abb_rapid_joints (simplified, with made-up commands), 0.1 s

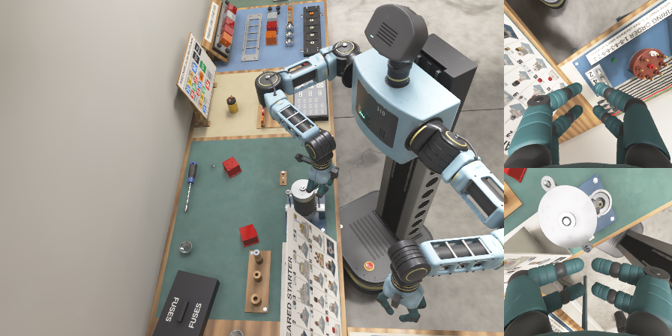R joints 89 10 -86 107 -89 94 66, 334 51 1006, -2 0 -100, -86 -51 2, 8, tips 19 -12 109, 19 12 109, -19 12 109, -19 -12 109. L joints 127 92 -109 107 -95 107 130, 385 494 1086, 4 14 -99, -47 88 10, 15, tips 19 16 131, 19 -16 131, -19 -15 131, -19 15 131. Torso joints 722. Base. Camera 696 677 2124, -14 -59 -80, -89 42 -16
T_ROB_R: MoveAbsJ [88.6,10.0,-85.9,106.8,-88.9,93.8,66.3], v10, fine, tool0;
T_ROB_R: g_MoveTo 7.5;
T_ROB_R: Set_thumb [18.6,-12.0,109.1];
T_ROB_R: Set_index [18.6,11.7,108.8];
T_ROB_R: Set_middle [-18.6,12.0,109.3];
T_ROB_R: Set_ring [-18.6,-11.6,109.1];
T_ROB_L: MoveAbsJ [126.6,92.4,-108.5,107.0,-94.8,107.3,130.4], v10, fine, tool0;
T_ROB_L: g_MoveTo 15.1;
T_ROB_L: Set_thumb [19.0,15.8,131.2];
T_ROB_L: Set_index [18.6,-15.6,130.7];
T_ROB_L: Set_middle [-18.6,-15.2,131.1];
T_ROB_L: Set_ring [-18.6,15.2,131.1];
Set_torso [721.8];
Set_base [0.0,0.0,0.0];

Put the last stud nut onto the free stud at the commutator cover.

T_ROB_R: MoveAbsJ [88.7,10.3,-85.7,107.1,-88.7,94.0,66.7], v20, fine, tool0;
T_ROB_R: g_MoveTo 8.7;
T_ROB_R: Set_thumb [18.6,-13.0,109.1];
T_ROB_R: Set_index [18.6,11.8,108.8];
T_ROB_R: Set_middle [-18.6,12.1,109.3];
T_ROB_R: Set_ring [-18.6,-12.3,109.1];
T_ROB_L: g_MoveTo 15.0;
T_ROB_L: Set_thumb [19.0,16.5,130.5];
T_ROB_L: Set_index [18.6,-16.0,130.8];
T_ROB_L: Set_middle [-18.6,-15.0,131.2];
T_ROB_L: Set_ring [-18.6,15.5,131.2];
Set_base [0.1,0.0,0.0];
